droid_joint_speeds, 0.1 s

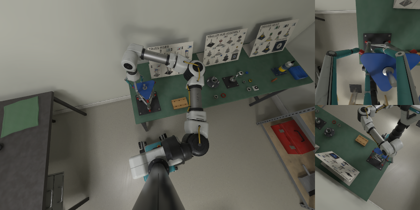R joints 100 26 -86 87 -84 95 7, 533 -9 1067, 3 4 -100, -57 -82 -5, 52, tips 0 -35 200, 27 16 199, -27 16 199. Torso joints 367. Base. Camera 57 -23 1866, 34 -11 -93, -31 -95 0

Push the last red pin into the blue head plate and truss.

[0.00, -0.25, -0.02, -0.34, -0.02, -0.01, -0.09, 0.72, 0.000, 0.000, 0.000, 0.000, 0.000, 0.000, 0.000, 0.000, 0.000, 0.000, 0.000, 0.000, 0.00]
